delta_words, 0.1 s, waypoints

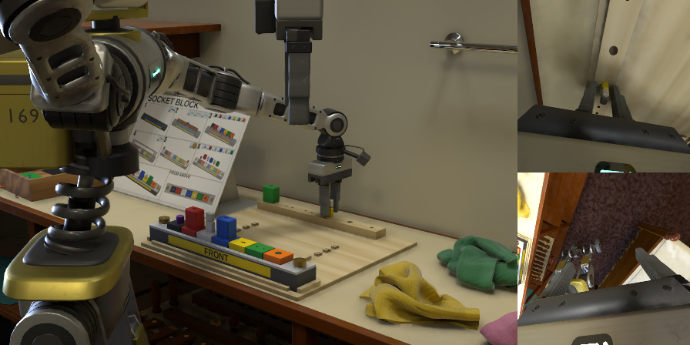R 41 132 835, 0 100 0, 0 0 -100, 110. L 168 531 1755, 0 100 0, -68 0 -73, 26. Base. Camera 1361, 0 24 97, 100 0 0

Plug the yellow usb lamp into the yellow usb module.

R right 0 L down 2 tipaway 0 B500500500
